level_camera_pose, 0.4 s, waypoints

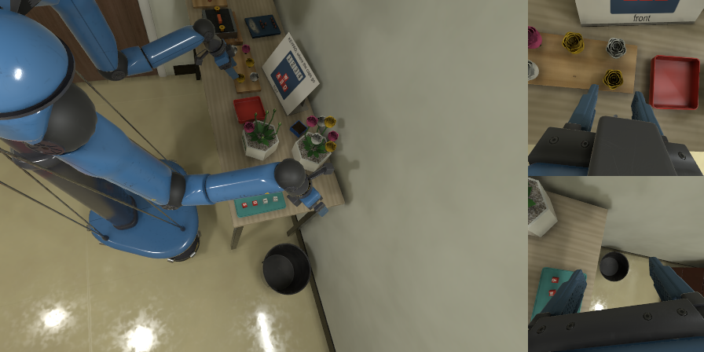R 263 823 269, 50 86 1, 54 -30 -79, 94. L 7 955 858, 49 87 8, 17 -1 -98, 52. Base. Camera 1856, 13 92 38, 99 -14 0
R566706317550586501554470421094 L502739464549587508517499402052 B500500500

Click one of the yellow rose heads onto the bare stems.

R566706317550587502554470421094 L503741466549587508516500401052 B500501500
